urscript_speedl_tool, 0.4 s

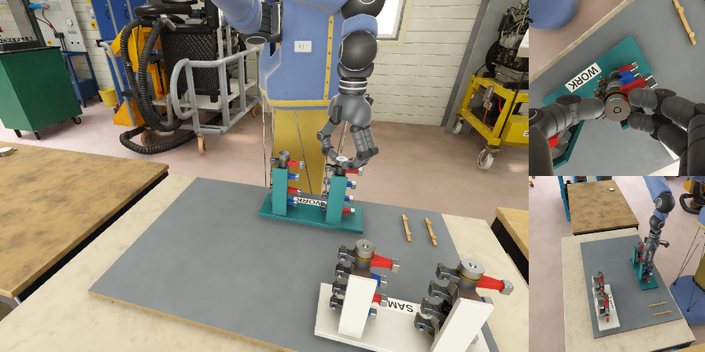R 194 332 625, 0 100 -2, 58 -1 -81, 27, tips 0 -26 159, 15 22 160, -15 24 160. Base. Camera 525, -1 51 86, 100 1 0

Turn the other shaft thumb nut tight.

speedl(in_tool([-0.002, 0.001, -0.002, -0.02, 0.02, -1.75]), a=5)
rq_move(210)
set_thumb([0.000, 0.000, 0.000])
set_index([0.000, 0.006, 0.001])
set_middle([0.000, 0.000, 0.000])
set_base([0.000, 0.000, 0.000])
